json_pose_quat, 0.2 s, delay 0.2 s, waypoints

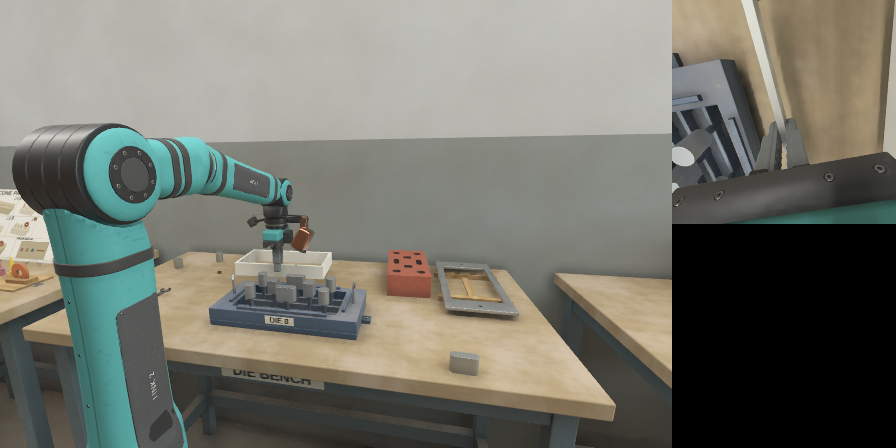R 589 28 73, -1 0 -100, 99 12 -1, 7. Camera -264 -402 408, 94 27 -21, 28 -96 -1
{"arm": {"position": [0.589, 0.028, 0.073], "rotation": [0.003, -0.663, -0.748, 0.001], "gripper": 0.007}}

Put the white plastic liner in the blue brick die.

{"arm": {"position": [0.533, -0.002, 0.144], "rotation": [0.000, -0.662, -0.750, 0.000], "gripper": 0.000}}
